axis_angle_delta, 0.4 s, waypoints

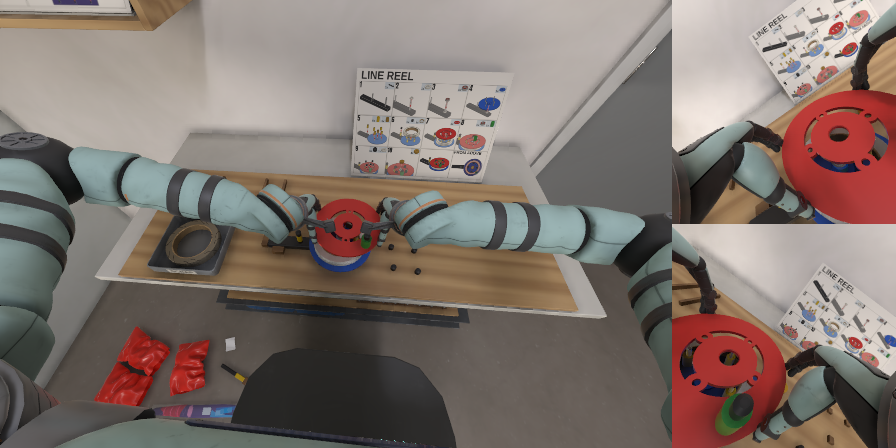R 449 -62 114, 1 21 -98, 100 -4 0, 73, tips 10 -3 105, 16 84 105, 4 82 105. L 446 84 114, 2 -21 -98, -100 -9 0, 74, tips 9 3 105, 17 -83 105, 4 -83 106. Base. Camera 130 7 587, 56 5 -83, 8 -100 -1

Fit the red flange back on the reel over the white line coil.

right position: -0.4 1.9 -1.3; rotation: 0.90 0.44 0.01 0.2; gripper: 7.0; thumb: 0.3 0.2 0.1; index: 0.1 -0.3 0.1; middle: 0.0 0.0 0.0
left position: -0.4 1.7 -1.2; rotation: -0.11 0.73 -0.67 0.7; gripper: 7.0; thumb: 0.4 -0.2 0.1; index: 0.1 0.2 0.0; middle: 0.0 0.0 0.0
base: 0.0 0.0 0.0
